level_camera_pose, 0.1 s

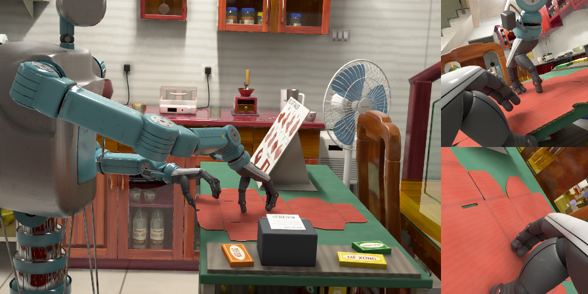R 118 492 1706, 2 100 -9, 93 1 37, 59, tips 15 11 125, 20 87 125, 4 82 125. L -28 497 1781, 46 70 -55, -81 58 5, 51, tips 15 -14 124, 21 -79 125, 4 -79 125. Base. Camera 510, 1 19 98, 100 -4 0
R529623677502600491593501537059t500500500i500500500m500500500 L493624695546570445419558505051t500500500i500500500m500500500 B500500500

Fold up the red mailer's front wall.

R529625676502600491593502537057i501496501 L495619695544573448416554505051
